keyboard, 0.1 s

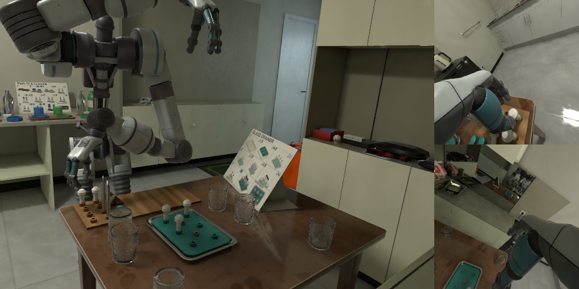R -46 -48 928, 0 100 0, 53 0 -85, 119, tips 21 -14 152, 30 130 154, 6 130 155. L -491 457 1122, 0 100 2, 20 -2 98, 41, tips 21 -27 153, 33 -89 155, 9 -89 155. Base. Camera 572, 2 24 97, 100 -7 0

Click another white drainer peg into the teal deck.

-
